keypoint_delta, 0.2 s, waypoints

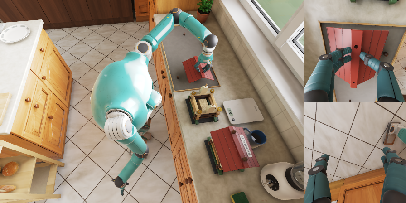R -220 1452 85, 1 100 0, 18 0 98, 126, tips 0 -75 146, 12 74 147, -12 74 147. L 331 844 736, 4 100 0, -99 4 -14, 18, tips 0 19 145, 12 -16 146, -12 -16 146. Base. Camera 1866, 0 86 50, 100 0 0

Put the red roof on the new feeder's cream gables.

R500500500i500500500m500500500 L503441496514500502485502498t500477489i500520492m500518492 B500500500
